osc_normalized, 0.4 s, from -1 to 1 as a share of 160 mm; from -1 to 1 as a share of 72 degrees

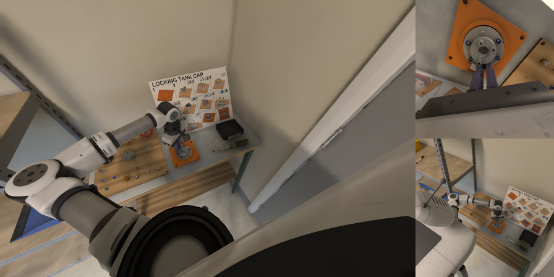R 682 -66 834, 1 0 -100, -65 76 0, 8. Base. Camera 240 -32 1391, 59 -27 -76, -41 -91 0

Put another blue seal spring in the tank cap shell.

[0.000, 0.000, 0.000, 0.000, 0.000, 0.000, 0.58, 0.000, 0.000, 0.000]
